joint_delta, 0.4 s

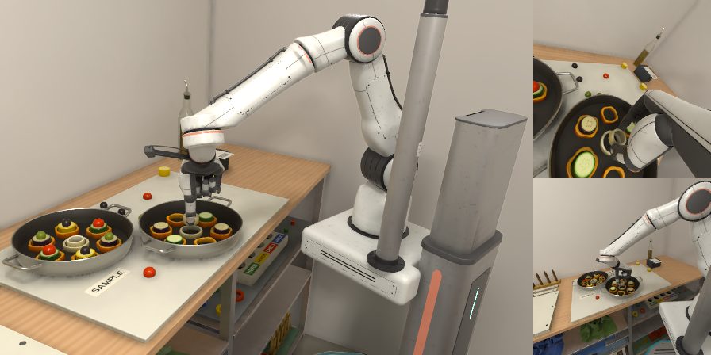R joints -68 20 106 -62 82 100, 373 414 79, 0 1 -100, 80 -60 0, 17, tips 21 39 176, 21 93 178, 9 63 89, -15 61 80, -31 60 72. Torso joints 530. Base. Camera -501 1053 599, 65 -68 -35, -70 -71 8

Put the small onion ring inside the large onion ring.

R500509506501484516485t500509498i501491498m500501500r500501499l501500500 B500500500
